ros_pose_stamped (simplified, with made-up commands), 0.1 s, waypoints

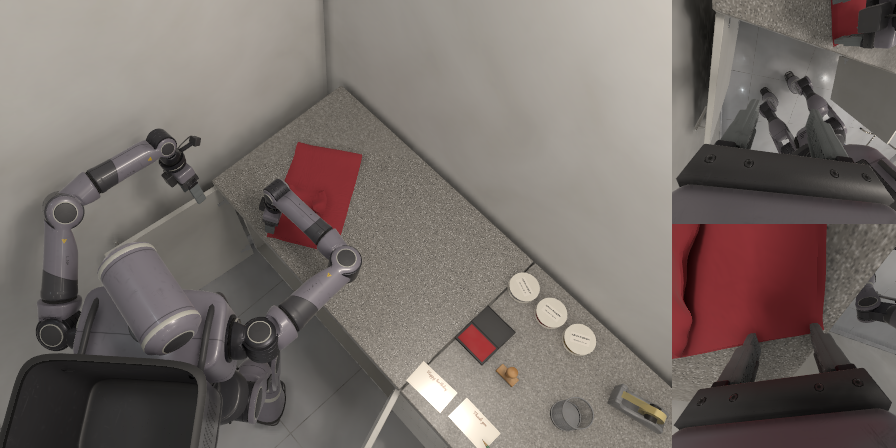R 481 -206 894, 1 16 -99, -98 20 2, 66. L 476 6 1075, -19 -19 -96, -62 -74 27, 62. Camera -214 -472 2509, 39 4 -92, 6 -100 -1
right_pose: {position: {x: 0.4808, y: -0.2055, z: 0.8935}, orientation: {x: -0.629, y: 0.773, z: 0.059, w: 0.057}}
right_gripper: {position: 0.0658}
left_pose: {position: {x: 0.4760, y: 0.0060, z: 1.0754}, orientation: {x: 0.931, y: -0.339, z: -0.057, w: 0.122}}
left_gripper: {position: 0.0620}

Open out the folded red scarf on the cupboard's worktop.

right_pose: {position: {x: 0.4808, y: -0.2055, z: 0.8905}, orientation: {x: -0.629, y: 0.773, z: 0.058, w: 0.058}}
left_pose: {position: {x: 0.4759, y: 0.0061, z: 1.0753}, orientation: {x: 0.930, y: -0.343, z: -0.056, w: 0.121}}
